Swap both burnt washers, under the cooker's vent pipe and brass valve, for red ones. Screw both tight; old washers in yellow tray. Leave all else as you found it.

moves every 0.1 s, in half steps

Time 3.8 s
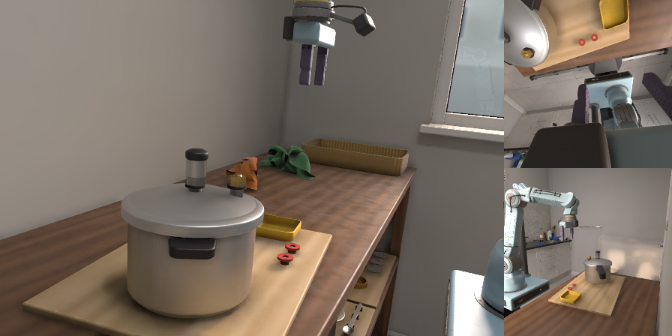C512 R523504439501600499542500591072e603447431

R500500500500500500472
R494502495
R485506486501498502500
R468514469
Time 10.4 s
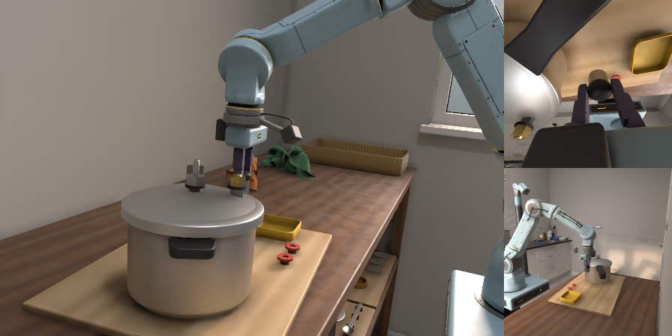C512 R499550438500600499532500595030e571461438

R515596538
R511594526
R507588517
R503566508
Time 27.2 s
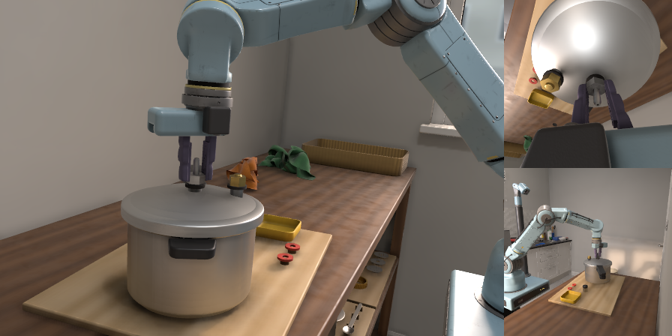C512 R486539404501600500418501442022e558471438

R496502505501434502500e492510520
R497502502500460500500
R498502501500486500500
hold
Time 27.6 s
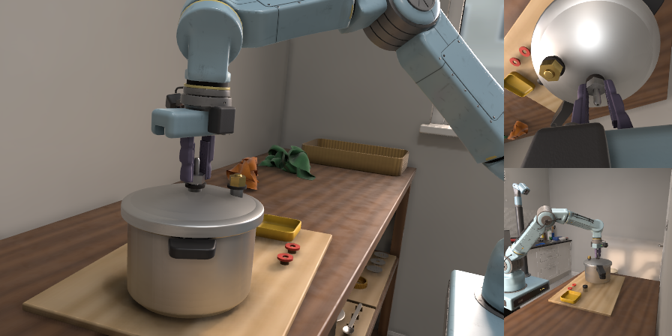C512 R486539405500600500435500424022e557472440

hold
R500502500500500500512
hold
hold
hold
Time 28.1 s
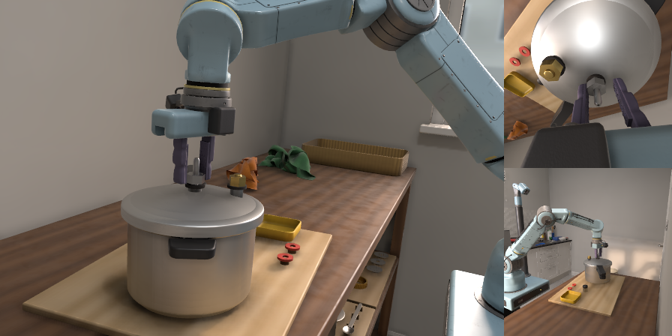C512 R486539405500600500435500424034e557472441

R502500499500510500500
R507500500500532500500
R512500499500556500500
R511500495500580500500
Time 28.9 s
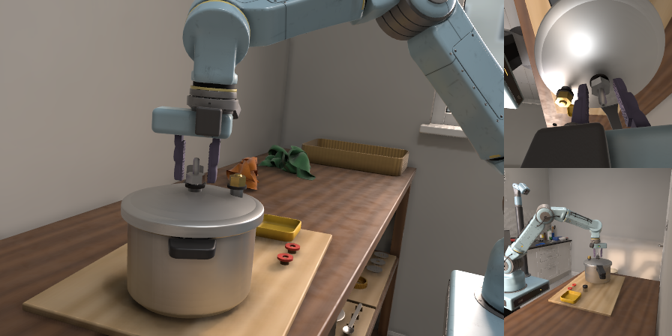C512 R488540402500600500401500512034e560468434

R495498486500604500500
R494500487500602500500
R490500490500602500500
R486500490498606501500
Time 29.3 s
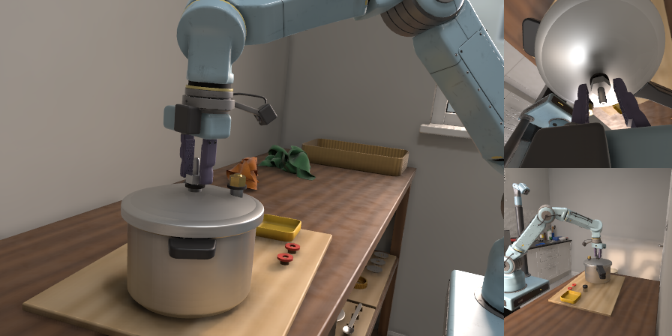C512 R486539400500600500439500579034e560468427

R485500493498608501500
R485500496500608500500
R484500499499608498500
R485500503497608500500
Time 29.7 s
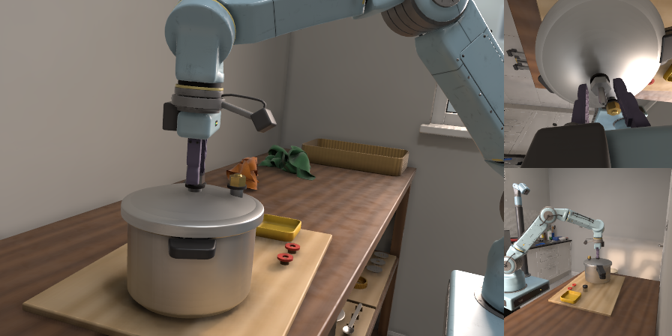C512 R483539398500600500516500599034e559469421

R487500506498608501500
R487500509500610500500
R491500511499608498500e495506486
R492500513500608500500e498504490
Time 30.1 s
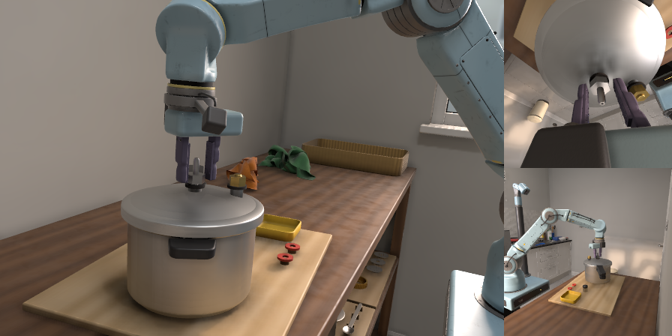C512 R480540400500600500584500554034e558470417

R496500515498608501500e501500484
R498500514498608501500e505498482
R502500516500608500500
R504500517500608500500
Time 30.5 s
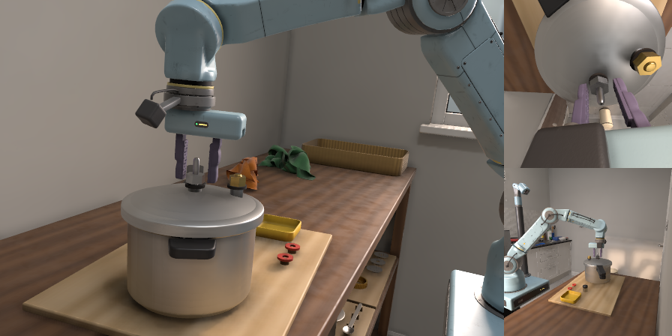C512 R480539404500600500597500474034e559470413

R506500513498608501500
R510498510498608501500
R512500506498592501500
R512500499498570501500
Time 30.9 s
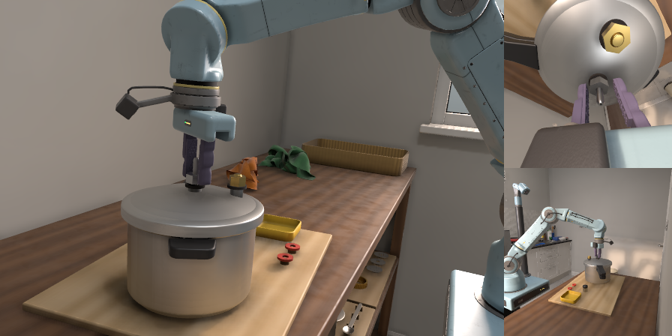C512 R482540406500600500551500414034e561469408

R508500497500544500500
hold
hold
R502500499500500500466
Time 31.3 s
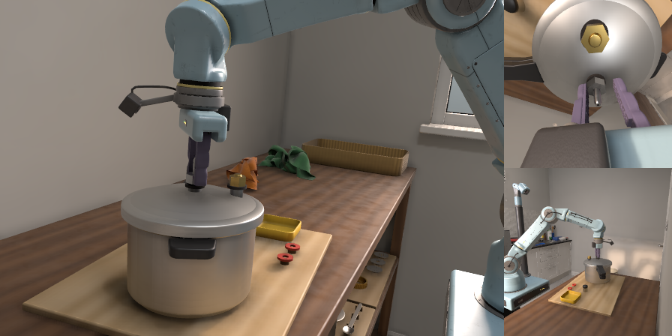C512 R483539406500600500533501406034e562469407

hold
hold
hold
hold
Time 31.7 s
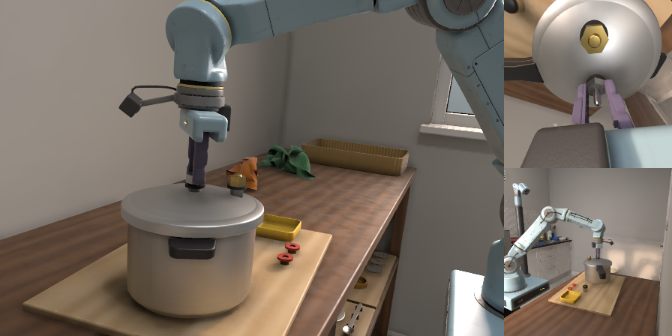C512 R483539406500600500533501405022e562469407

hold
R500500500500498500500
R499500498500482500500
R496500498500458500500
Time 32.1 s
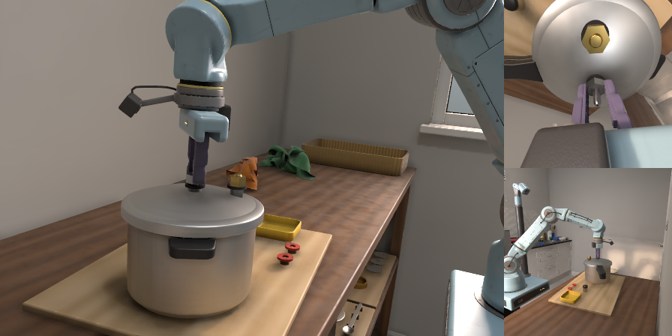C512 R483539405500600500538501407022e562469407

R495500496500430500500
R494500495502406499500
R494500492502396499500
R496500491502392499500
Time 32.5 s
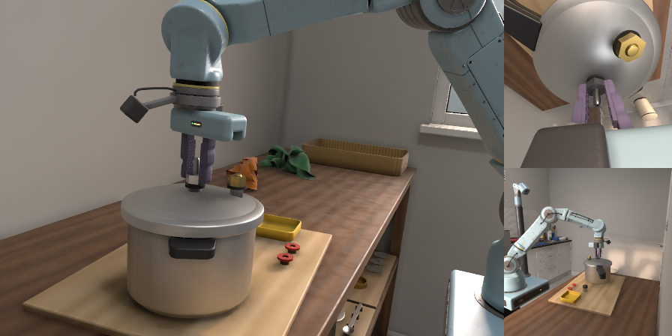C512 R481539404500600500587500450022e561469411

R498500490502392499500
R499500488502390499500
R500500490503390500500
R503500490503392500500
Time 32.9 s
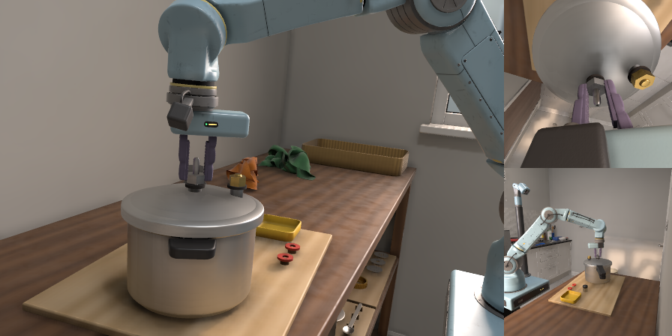C512 R481539402500600499595500530022e559469416

R506500491503392500500
R507500493503392500500
R508500494503392500500
R509500496503392500500
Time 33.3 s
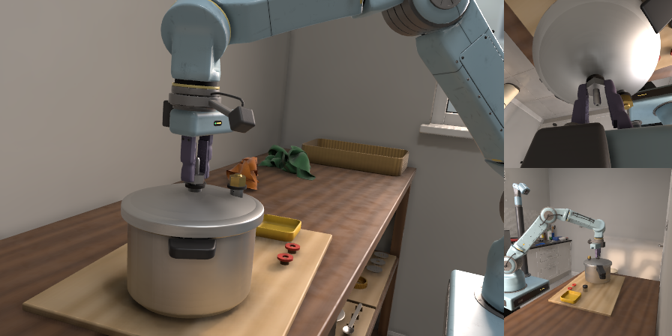C512 R482539400500600499543501590022e559469420

R510500498503390500500
R510502500503392500500
R508502501503392500500e499500530
R508502504503394500500
